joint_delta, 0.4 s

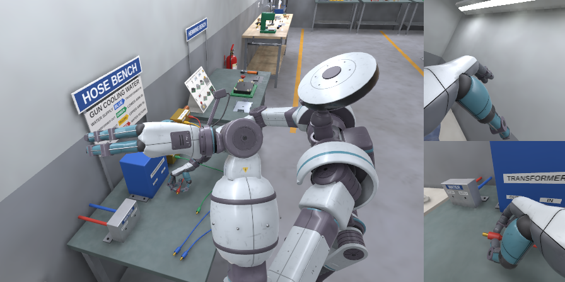R joints 74 45 -77 102 51 -32 71, 719 -12 45, -7 64 -77, 99 11 0, 4, tips 24 39 133, 27 72 135, 9 55 81. L joints 72 65 8 130 33 -92 94, 569 493 754, 95 -16 -28, -27 -87 -41, 119, tips 21 14 152, 30 -130 154, 6 -130 154. Torso joints 508. Base. Camera 255 886 1058, 23 -79 -57, -97 -26 -4

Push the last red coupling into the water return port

R472455565557362329693496t501512495i502489494m500501499 L499500501500500501500500 B500500500
